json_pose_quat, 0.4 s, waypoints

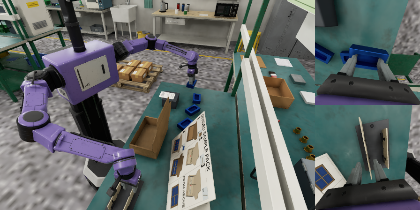R 623 -250 100, 0 0 -100, -94 -34 0, 35. L 429 650 121, 12 3 -99, -22 97 0, 59. Base. Camera 916 -433 820, -48 61 -63, 79 61 0
{"right": {"position": [0.623, -0.250, 0.100], "rotation": [0.001, 0.818, -0.575, 0.000], "gripper": 0.035}, "left": {"position": [0.429, 0.650, 0.121], "rotation": [0.062, -0.113, 0.992, 0.006], "gripper": 0.059}, "base": [0.000, 0.000, 0.000]}

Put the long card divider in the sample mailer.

{"right": {"position": [0.624, -0.257, 0.091], "rotation": [0.000, 0.818, -0.575, 0.001]}, "left": {"position": [0.429, 0.650, 0.122], "gripper": 0.069}}
